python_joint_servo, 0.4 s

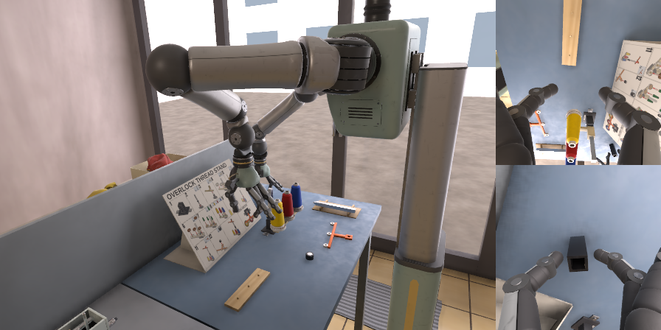R joints 71 24 -124 46 -47 13 -95, 600 -317 52, 0 -1 -100, -79 -61 1, 40, tips 0 -30 145, 23 103 129, 0 28 147, -23 100 132. L joints 96 43 -122 131 -66 -14 -6, 357 201 247, 0 1 -100, 100 1 0, 54, tips 0 37 145, 23 -102 129, 0 -35 147, -23 -103 129. Torso joints 930. Base. Camera -131 943 701, 51 -80 -33, -85 -52 -5
right.servo_j([1.241, 0.413, -2.161, 0.806, -0.826, 0.223, -1.651])
right.gripper.move(0.040)
right.move_thumb(0.000, -0.030, 0.145)
right.move_index(0.023, 0.103, 0.129)
right.move_middle(0.000, 0.028, 0.147)
right.move_ring(-0.023, 0.100, 0.132)
left.servo_j([1.675, 0.756, -2.128, 2.287, -1.150, -0.251, -0.109])
left.gripper.move(0.054)
left.move_thumb(0.000, 0.037, 0.145)
left.move_index(0.023, -0.102, 0.129)
left.move_middle(0.000, -0.035, 0.147)
left.move_ring(-0.023, -0.103, 0.129)
torso.move(0.930)
base.move(0.000, 0.000, 0.000)

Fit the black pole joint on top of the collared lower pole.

right.servo_j([1.242, 0.415, -2.161, 0.809, -0.823, 0.220, -1.649])
right.gripper.move(0.034)
right.move_thumb(0.000, -0.025, 0.145)
right.move_middle(0.000, 0.024, 0.147)
right.move_ring(-0.023, 0.103, 0.129)
left.move_index(0.023, -0.103, 0.130)
